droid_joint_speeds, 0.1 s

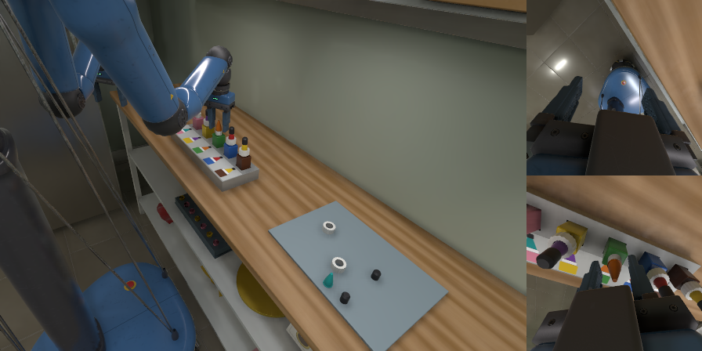R joints -36 24 84 0 -107 4, 477 77 114, 0 0 -100, 53 -85 0, 42. L joints 58 -12 127 0 -113 -17, 227 449 116, 2 4 -100, 66 -75 -1, 94. Torso joints 784. Base. Camera 9 -704 555, 55 61 -57, 78 -61 10

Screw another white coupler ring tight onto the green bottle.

[0.00, 0.00, 0.00, 0.00, 0.00, 0.00, 0.47, 0.00, 0.00, 0.00, 0.00, 0.00, 0.00, 0.00, 0.000, 0.000, 0.000, 0.00]
